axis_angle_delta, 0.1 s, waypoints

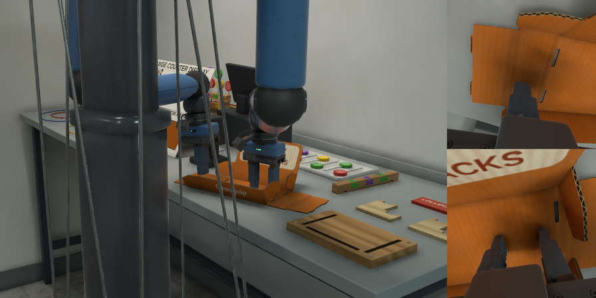R 345 -48 15, 1 0 -100, -8 -100 0, 44. L 345 132 37, -1 -11 -99, -7 -99 11, 0. Base. Camera -890 -682 468, 83 50 -25, 52 -85 0

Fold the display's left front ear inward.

right position: -0.4 -0.2 -1.2; rotation: 0.87 0.50 -0.02 0.5; gripper: 4.4
left position: -0.2 3.2 0.1; rotation: -0.95 0.27 -0.17 3.0
